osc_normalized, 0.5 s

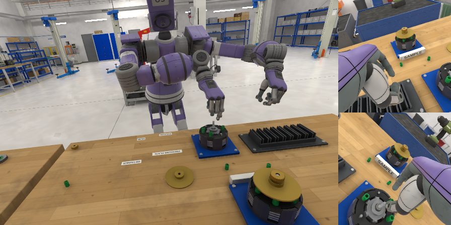R 516 72 148, 5 -3 -100, 100 2 5, 15, tips 15 25 124, 15 68 125, 7 43 74, -10 40 66. L 538 260 167, -7 -37 -93, -98 18 0, 7, tips 18 -31 106, 18 -63 108, 6 -43 74, -10 -40 66. Base. Camera 1045 -217 440, -89 18 -41, 24 97 -9

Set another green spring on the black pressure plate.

[0.043, -0.735, -0.101, 0.012, 0.009, -0.332, 0.68, 0.000, 0.000, 0.000, 0.000, 0.000, 0.000, 0.000, 0.000, 0.000, 0.000, 0.000, 0.000, 0.000, 0.000, 0.000, 0.000, 0.000, 0.000, 0.86, 0.000, 0.000, 0.000, 0.000, 0.000, 0.000, 0.000, 0.000, 0.000, 0.000, 0.000, 0.000, 0.000, 0.000, 0.000]
